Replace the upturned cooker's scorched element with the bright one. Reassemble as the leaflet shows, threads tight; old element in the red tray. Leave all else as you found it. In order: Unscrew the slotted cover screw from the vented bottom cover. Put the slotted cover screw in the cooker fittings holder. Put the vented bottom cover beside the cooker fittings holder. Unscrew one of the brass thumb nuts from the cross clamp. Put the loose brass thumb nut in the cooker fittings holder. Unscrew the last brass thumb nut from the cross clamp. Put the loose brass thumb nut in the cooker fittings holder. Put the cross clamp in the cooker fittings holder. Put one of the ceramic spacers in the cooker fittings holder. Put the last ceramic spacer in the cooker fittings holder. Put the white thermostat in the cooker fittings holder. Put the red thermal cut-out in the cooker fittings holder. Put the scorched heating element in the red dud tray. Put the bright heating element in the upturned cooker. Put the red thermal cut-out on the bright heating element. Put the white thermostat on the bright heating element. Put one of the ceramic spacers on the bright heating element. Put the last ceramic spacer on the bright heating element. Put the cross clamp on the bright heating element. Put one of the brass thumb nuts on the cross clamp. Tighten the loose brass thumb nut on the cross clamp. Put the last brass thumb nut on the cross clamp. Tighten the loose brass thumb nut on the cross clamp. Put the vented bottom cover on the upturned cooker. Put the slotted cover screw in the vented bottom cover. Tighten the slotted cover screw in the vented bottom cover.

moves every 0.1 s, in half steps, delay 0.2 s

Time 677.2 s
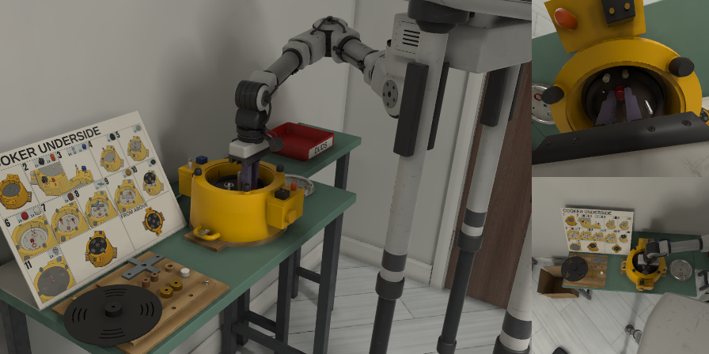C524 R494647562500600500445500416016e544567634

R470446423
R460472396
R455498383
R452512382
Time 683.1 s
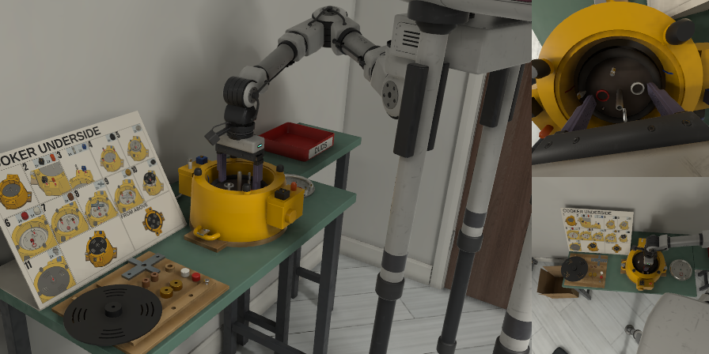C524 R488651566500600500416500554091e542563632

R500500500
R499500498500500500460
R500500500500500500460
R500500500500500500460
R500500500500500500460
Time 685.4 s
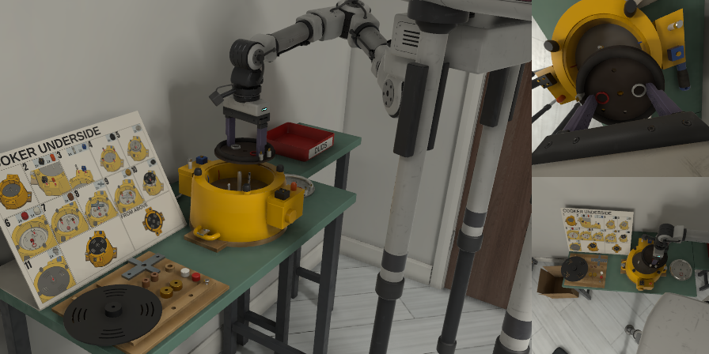C524 R493630583500600500431500572087e566558638

R536506629500550500500
R534504630502550499500
R534504630502550499500
R533504628503550501500
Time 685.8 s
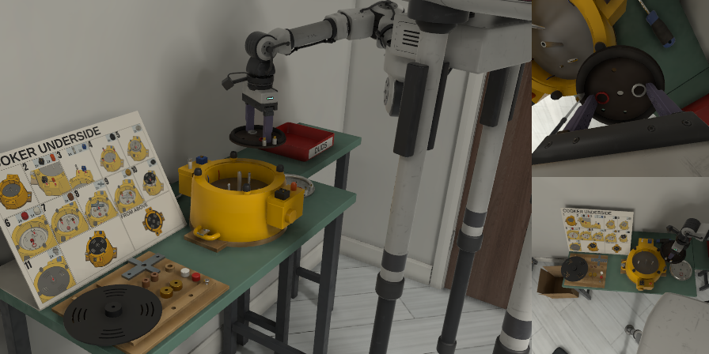C524 R501631610500600499461501592087e587558640

R535508627501550502500
R533514624500548500500
R530524616500544500500
R522534584502530499500
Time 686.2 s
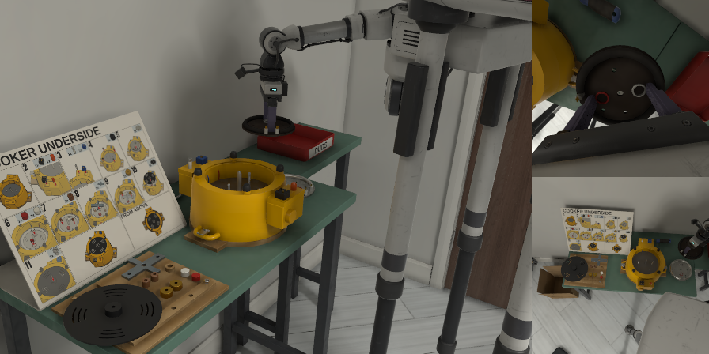C524 R507632634500600500492500600087e596559639

R513536548503518501500
R504522519
R500506504500502500500
R499498498
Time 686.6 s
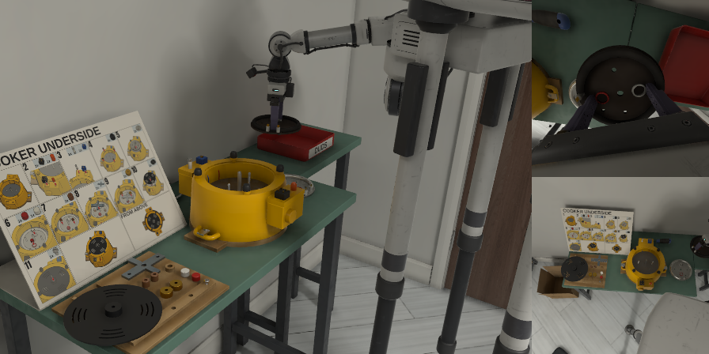C524 R513639652500600500516500599087e600563639

hold
hold
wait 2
R508498523500492500500
R518496549500482500500
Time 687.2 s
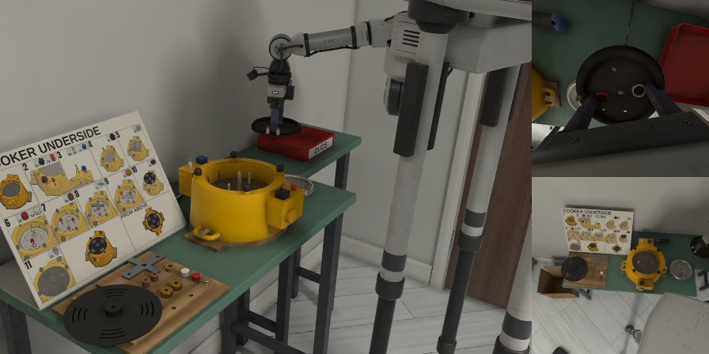C524 R513640653500600500517500599087e600564639

R530496577501472502500
R536498597501464502500
R541500610502458499500
R541502614502458499500
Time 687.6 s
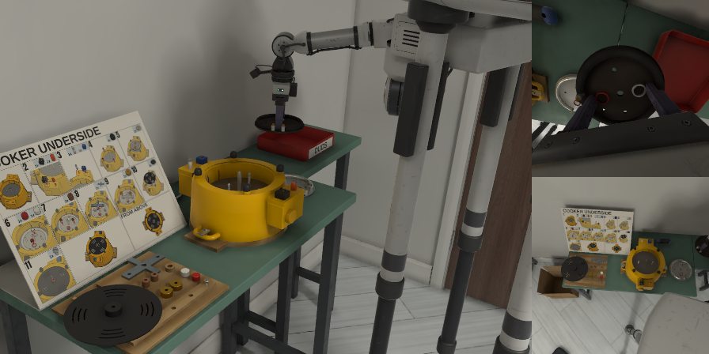C524 R517640664500600500502500600087e603567639

R539514611503458501500
R539532607503460501500
R533562587503466501500
R524586564502476499500
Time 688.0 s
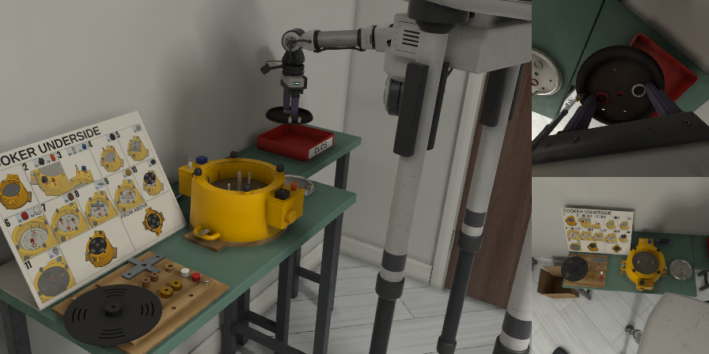C524 R526643687500600500472500596087e601573640

R513600536502488499500
R503596514
R498574501
R499548498
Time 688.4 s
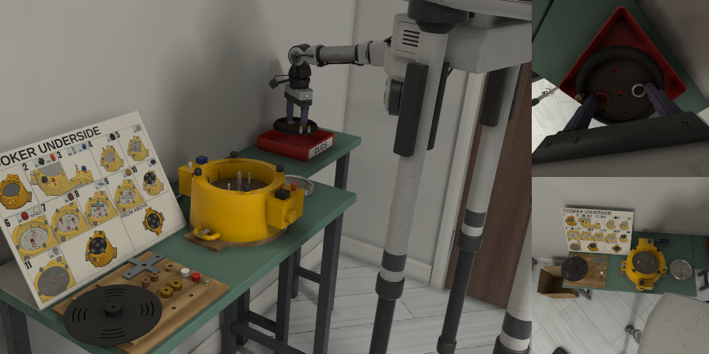C524 R531659699500600500458500591087e598581642

R500528500
R500518500500498500500
R497508499
R497502499
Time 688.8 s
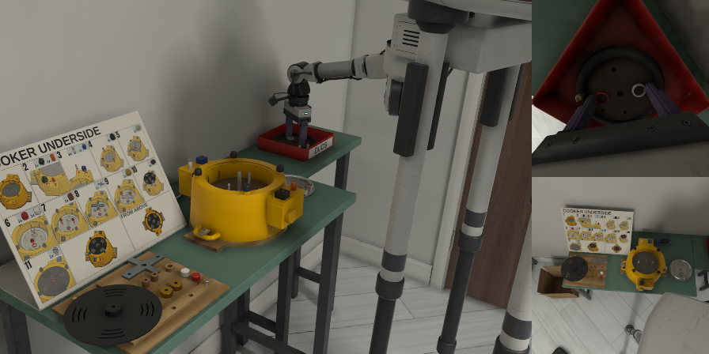C524 R531671699500600500458500591087e596588642

hold
hold
R500500500
hold
R500500500
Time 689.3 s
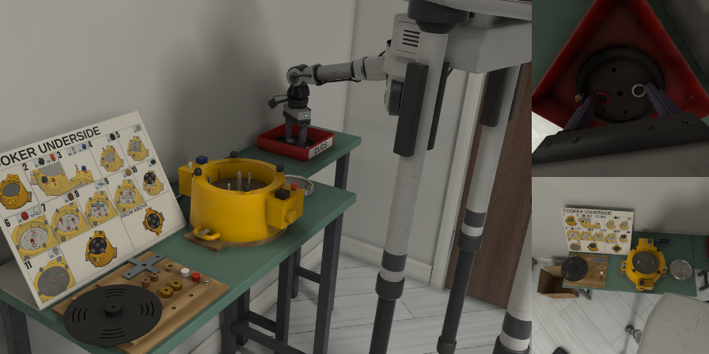C524 R530672699500600500457500590087e596589642

hold
hold
R500500500
R500502500
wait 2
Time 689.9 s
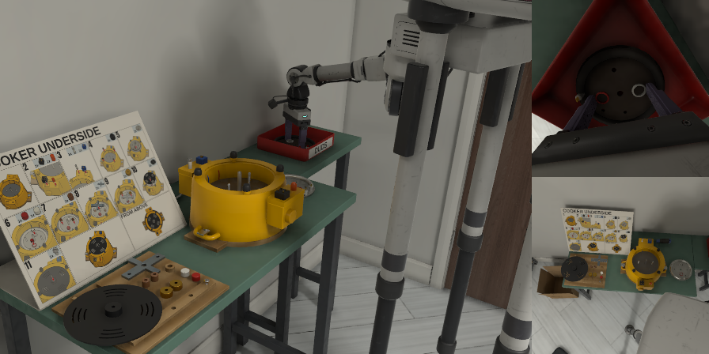C524 R530673699500600500457500590087e596589642

R500502500501500502510
R500502500501500502503
hold
hold
hold
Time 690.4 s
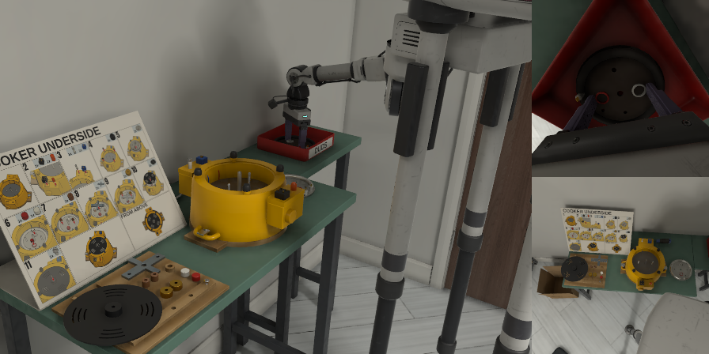C524 R530673699500600499457501590087e595589642

hold
hold
hold
R500480500
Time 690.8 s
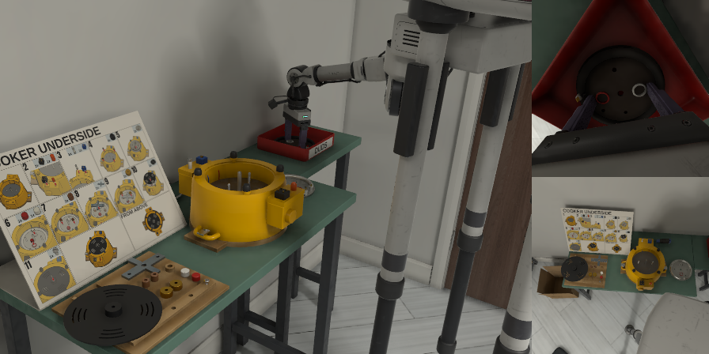C524 R530673699500600500457500590090e596589642

R502458499
R501440497
R499438489500498500500
R494440457500492500500
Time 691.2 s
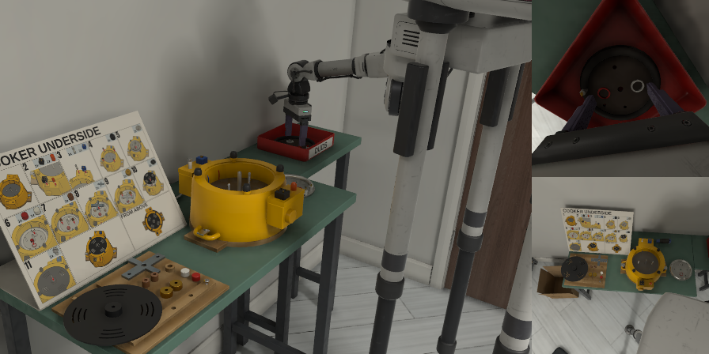C524 R531666698500600500457500590090e597585642

R491448418500484500500
R489466387499478498500
R487484374499476498500
R486496368497474499500
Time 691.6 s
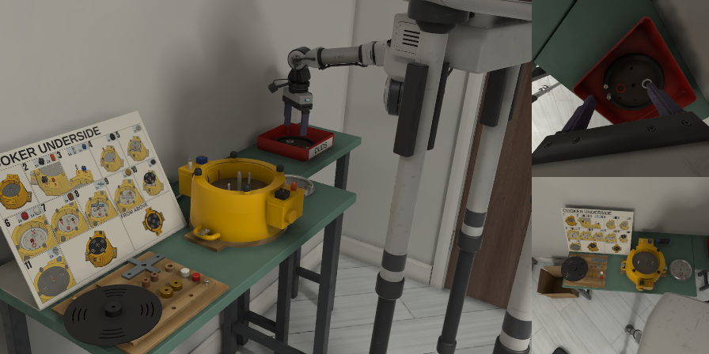C524 R529655684500600501449499586090e605577640

R486502368497474499500
R486502368499474498500
R485504366497474499500
R486504368497474499500e500500500
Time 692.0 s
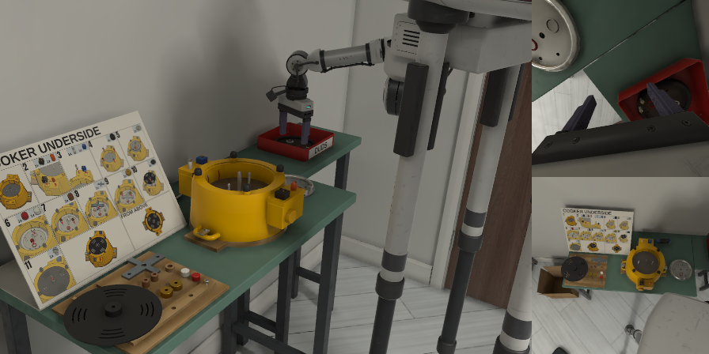C524 R525654657500600501434499575090e611573638

R487504370497474499500
R486514373500474500500
R487526386500476500500
R490538421497484499500
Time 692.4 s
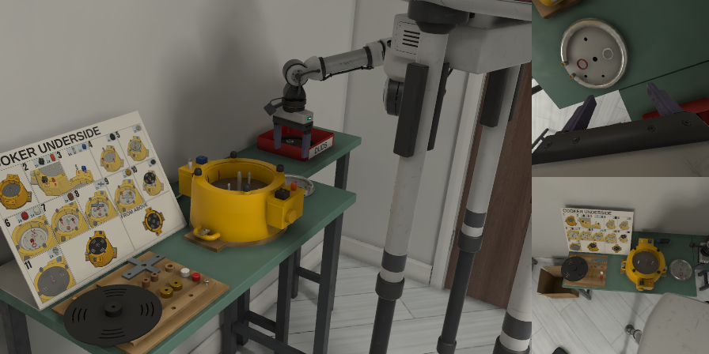C524 R522655630500600501421499561090e609573638

R495542459497492499500
R498528485
R500510496
hold
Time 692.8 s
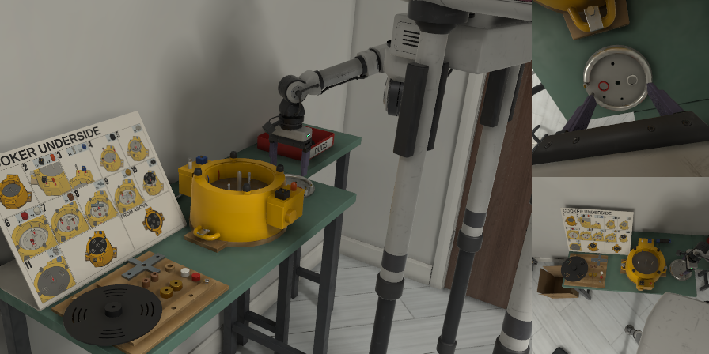C524 R521662619500600500416500554090e604577640

hold
hold
R500500500
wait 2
R502518499
R503534498
R503538498
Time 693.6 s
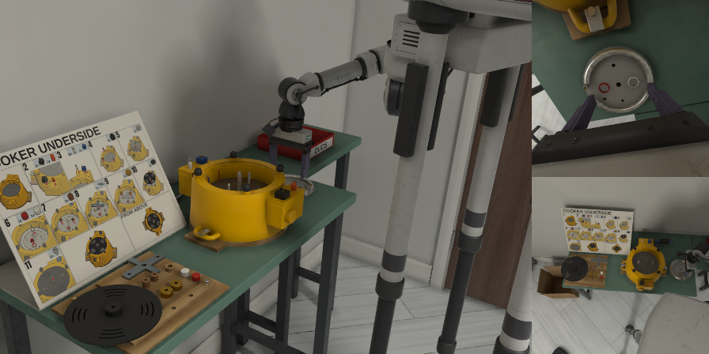C524 R521663619500600500416500555090e604577640

R503534498
R502530499
R500526500
R500514500
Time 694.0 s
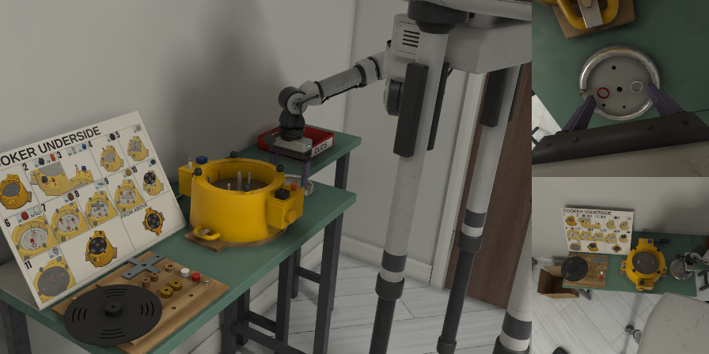C524 R522670618500600500416500554090e603581641

hold
hold
R500500500500500500460
R500500500500500500460
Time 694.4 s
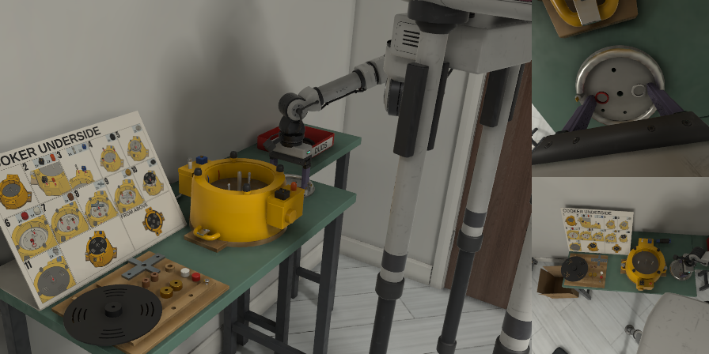C524 R522673618500600500416500554090e603582641

R500500500500500500460
hold
hold
R500500500500500500490
R500500500500500500490
R500500500500500500490
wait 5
R500478500
R500452500
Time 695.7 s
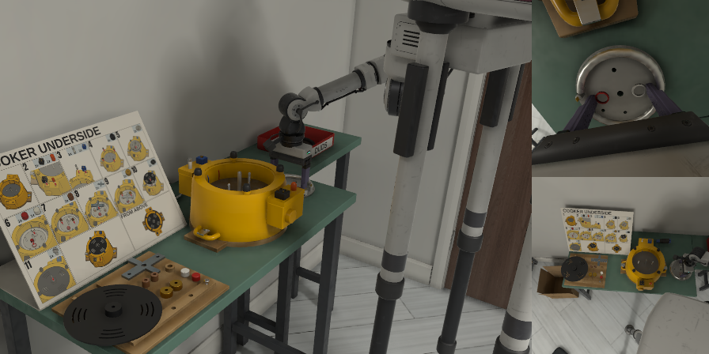C524 R522673618500600500416500554087e603582641

R499420498e513458495
R497396495e514450492
R491382489
R488382482
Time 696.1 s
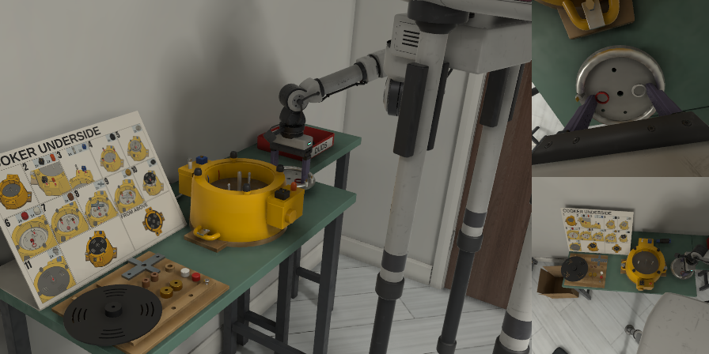C524 R521661618500600500416500555087e605574640

R479390466
R468406447
R453442423
R438476406
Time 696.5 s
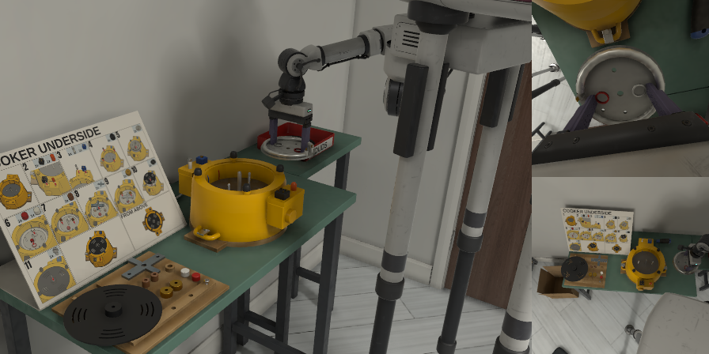C524 R518637613500600500416500555087e602562638

R433494397
R433496397
R433494397
R433494397
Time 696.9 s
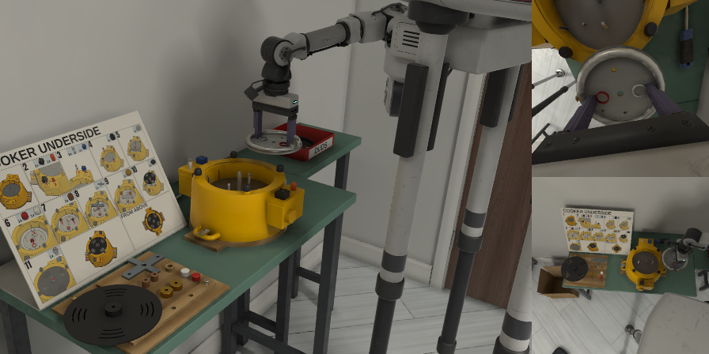C524 R507632596500600500416500555087e584559640

R435500401
R441506407
R457514432
R473520460501498502500
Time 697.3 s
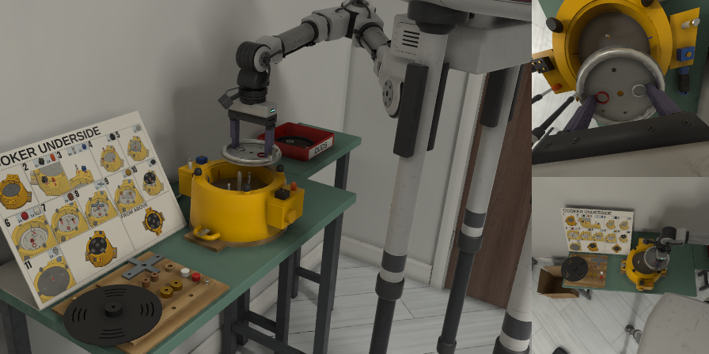C524 R492632572500600500416500555087e551557634

R488514484
R497504495
hold
R500498500
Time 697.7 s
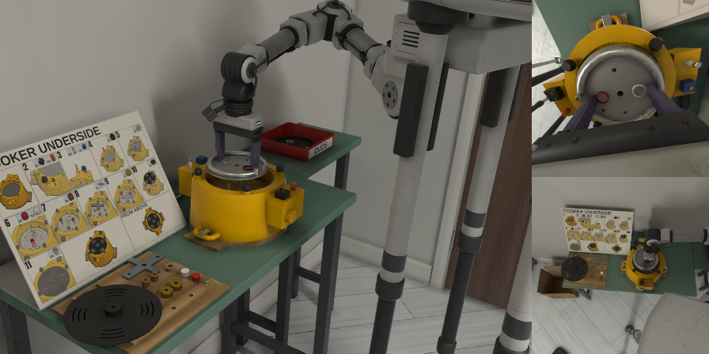C524 R487635564500600501416500554087e544558631

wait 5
R506504506
R510508510
R509512509
R505512504
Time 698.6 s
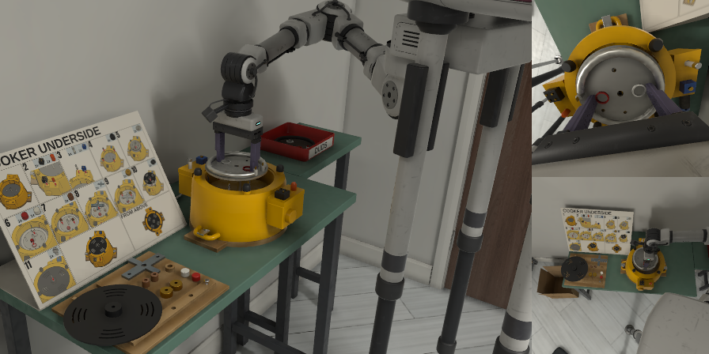C524 R487636565500600500416500554087e544558631

R502508503
R501504502
R503502501
R503502501
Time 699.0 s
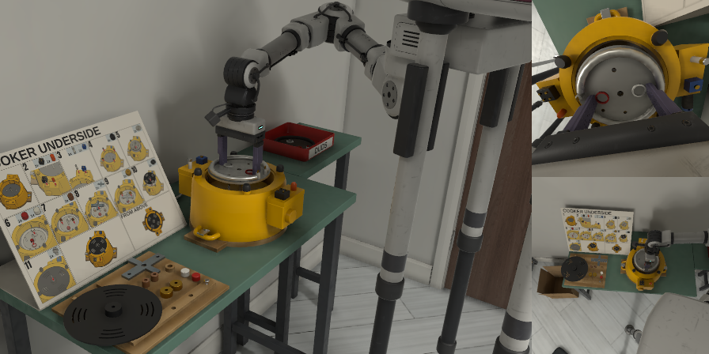C524 R488638566500600500416500554087e546560632

R500502500
R500504500
hold
R500500500
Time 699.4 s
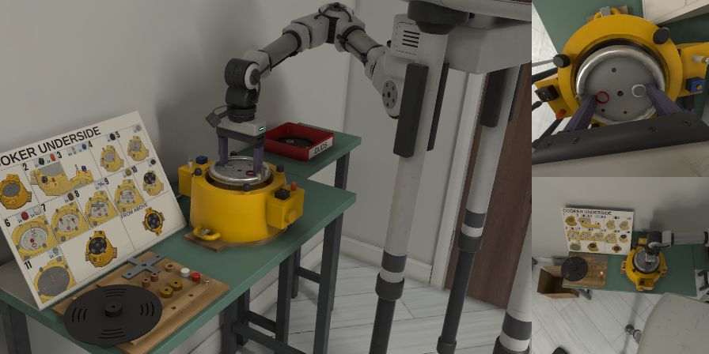C524 R488639566500600500416500554087e546560633

hold
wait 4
R499500498
R499504498
R501506497
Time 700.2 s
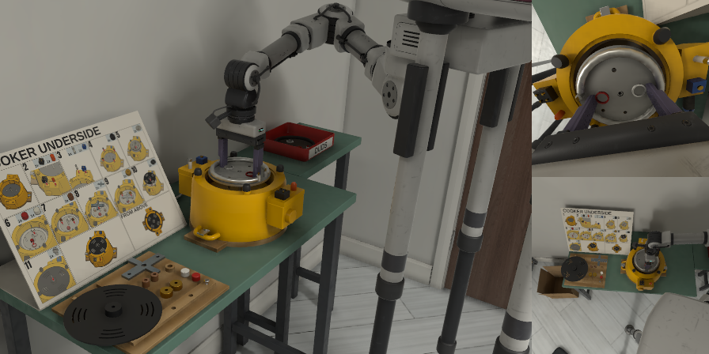C524 R488640566500600500416500554087e546560633

R502506499
R500506500
R498508501
R498508501
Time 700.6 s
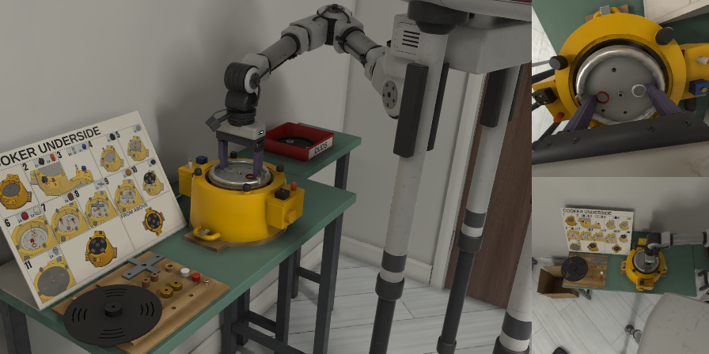C524 R488641566500600500416500554087e545561633

R500508500
hold
hold
hold
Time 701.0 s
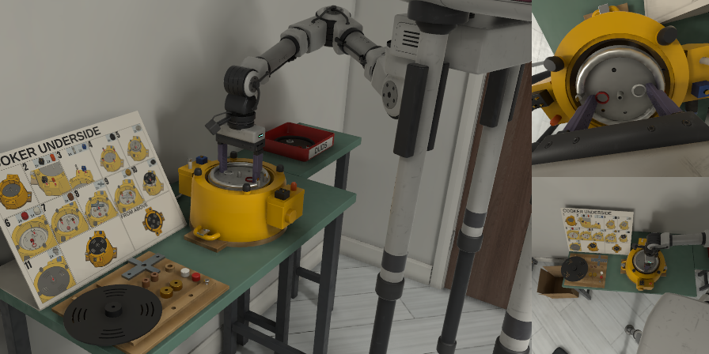C524 R488643566500600500416500554087e544562633

R501512502
R501526502
R500532500
R500528500
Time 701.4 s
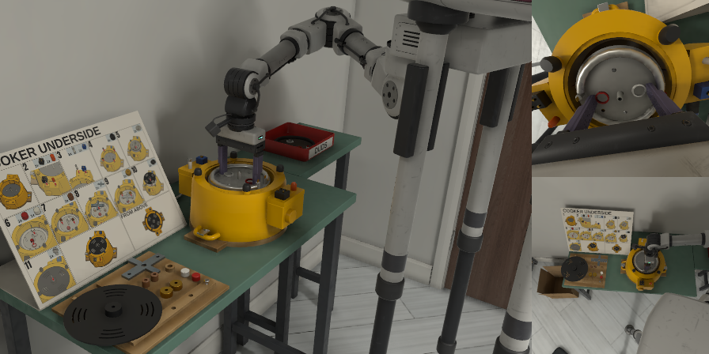C524 R488646566500600500416500554087e544564633

R500520500
R500514500
R500508500
hold
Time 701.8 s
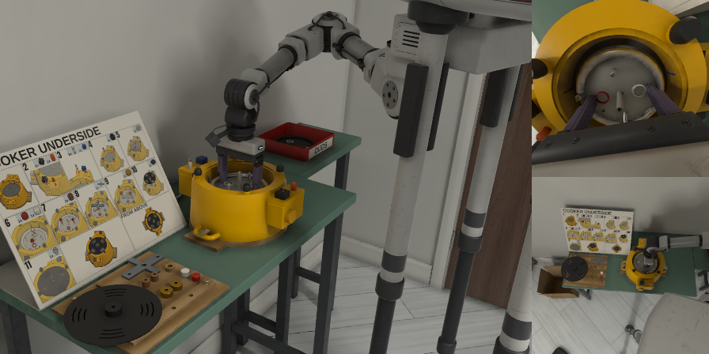C524 R488651566500600500416500554087e543566633

hold
R500502500500500500510
R500502500500500500503
hold
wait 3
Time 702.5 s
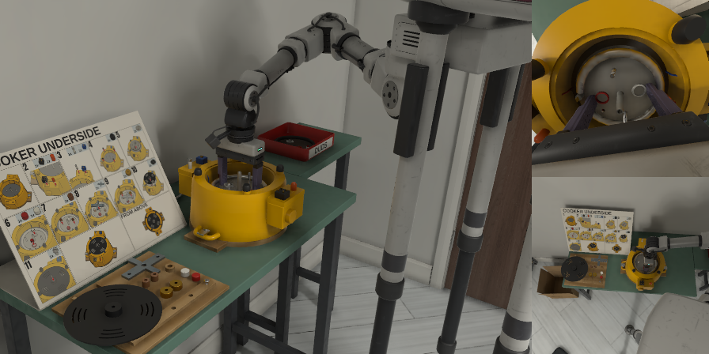C524 R488652566500600500416500554090e543566633

hold
R500478500
R499452498500500500460
R498424488500494500460e508470498
R493412472500482500460
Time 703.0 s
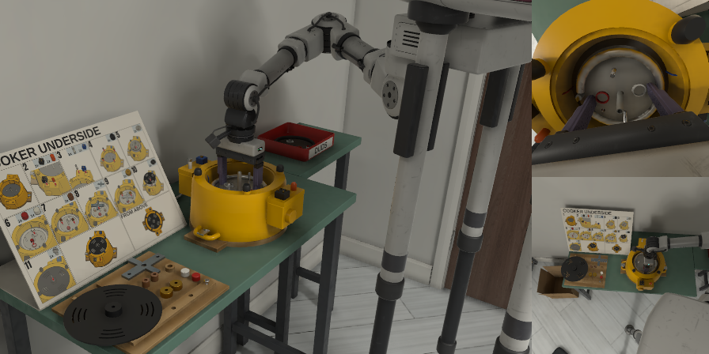C524 R488649566500600500416500554083e544564633

R483432434500456500464
R472462397500432500500
R465486373499418498500
R463498369500414500500
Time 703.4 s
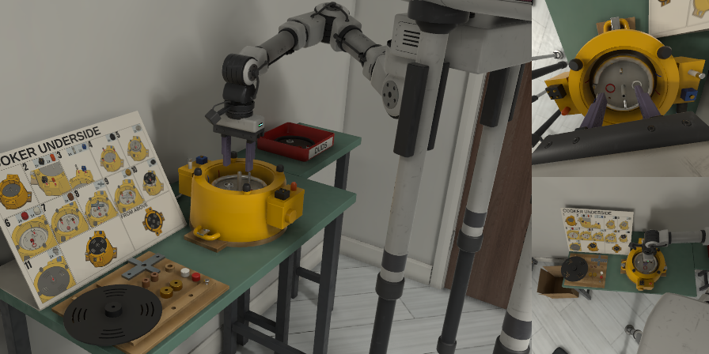C524 R487634560499600500409499541047e540559630

R465502368500412500500
R465504368498412501500
R465506368498414501500
R465512373498416501500
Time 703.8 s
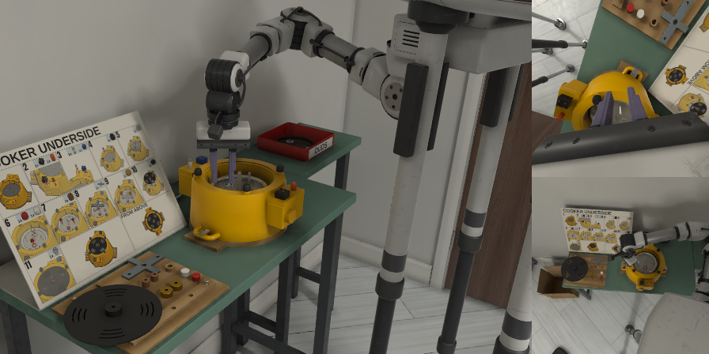C524 R478633529500600500404501473025e512563608

R468544390498428501500
R473580412498442501500
R482608444498460501500
R490618469499478503500
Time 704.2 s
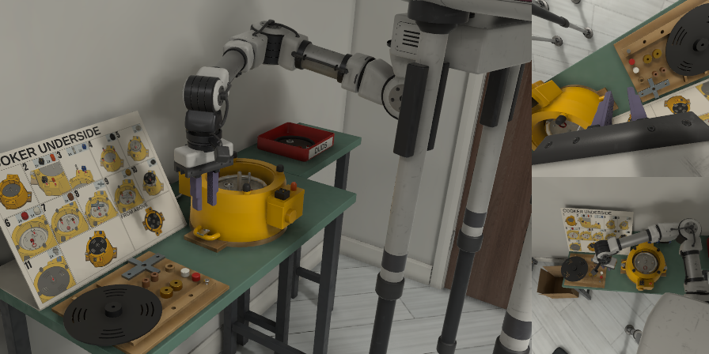C524 R471640504501600500433501425025e499572587

R493600488499490503500
R496572497
R498536501
R501512502
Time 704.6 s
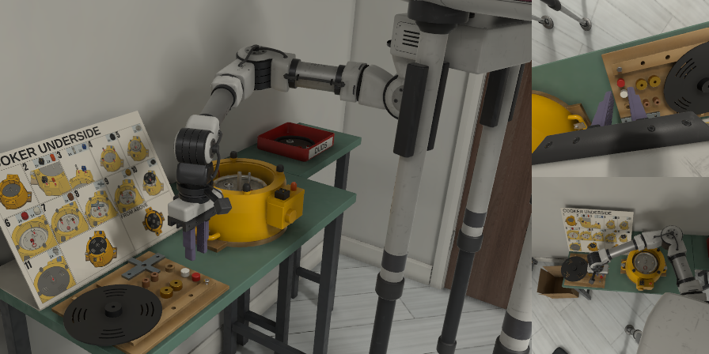C524 R470660498500600500446500416025e496581581

hold
R500500500
hold
hold
